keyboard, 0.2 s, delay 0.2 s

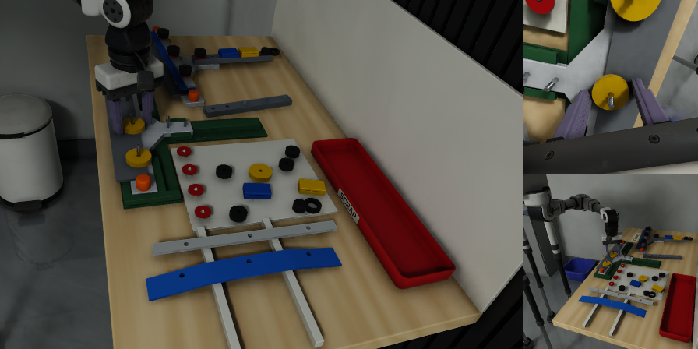R -176 506 725, 1 100 -1, -73 0 -68, 52. Base. Camera 536, 9 64 77, 99 -15 0

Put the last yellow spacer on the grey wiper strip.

> d13 r27 s4 e3
